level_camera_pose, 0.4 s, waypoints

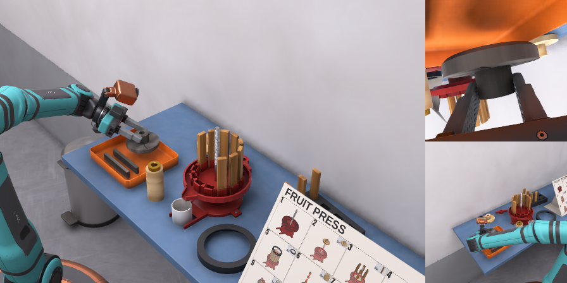R -229 1077 1532, 88 42 -22, 25 0 97, 40. Camera 1165, 0 59 81, 100 0 0
R443769633588542478525500597040

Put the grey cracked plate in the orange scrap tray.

R443778633588542478525500597030
